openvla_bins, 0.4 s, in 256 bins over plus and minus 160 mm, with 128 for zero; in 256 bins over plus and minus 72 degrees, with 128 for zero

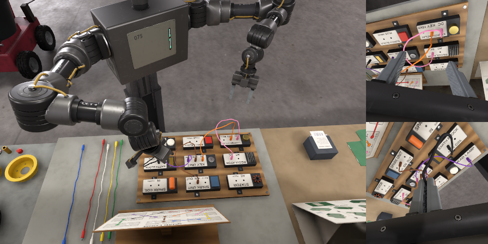R -82 126 817, 14 41 90, -82 -45 34, 3. L 267 -110 1041, -13 83 54, 93 30 -23, 70. Base. Camera 1032, 0 -62 -79

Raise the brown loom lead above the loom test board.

104 132 117 135 130 121 1 128 128 128 128 128 128 162 128 128 128
